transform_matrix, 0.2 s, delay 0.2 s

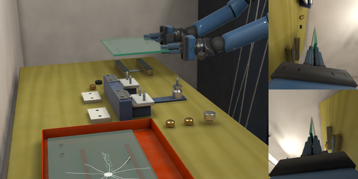R 494 -213 115, 99 14 0, 0 0 -100, 8. L 493 52 115, 99 -13 0, 0 0 100, 8. Base. Camera 953 1618 454, -20 -93 -30, -98 22 -3
right matrix: 0.136 -0.002 0.991 0.494 -0.991 0.001 0.136 -0.213 -0.001 -1.000 -0.001 0.115; gripper: 0.008
left matrix: 0.126 0.003 0.992 0.493 0.992 -0.003 -0.126 0.052 0.002 1.000 -0.003 0.115; gripper: 0.008
base: 0.000 0.000 0.000

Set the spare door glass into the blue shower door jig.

right matrix: 0.139 0.027 0.990 0.493 -0.990 -0.005 0.139 -0.210 0.009 -1.000 0.026 0.118; gripper: 0.000
left matrix: 0.125 -0.021 0.992 0.492 0.992 0.000 -0.125 0.054 0.002 1.000 0.020 0.118; gripper: 0.000
base: 0.000 0.056 0.002
